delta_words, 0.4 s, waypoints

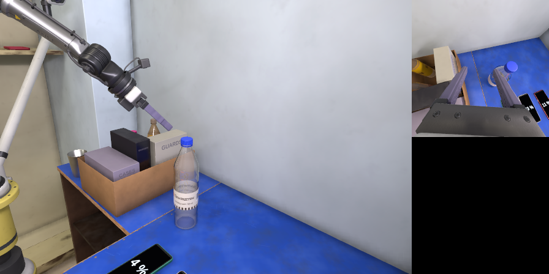R -115 218 695, 61 72 32, 46 1 -89, 62. Camera 518, 1 35 94, 100 -4 0

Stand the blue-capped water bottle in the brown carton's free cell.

R right 44 up 6 near 72 tipnear 2 cw 14 tipleft 5
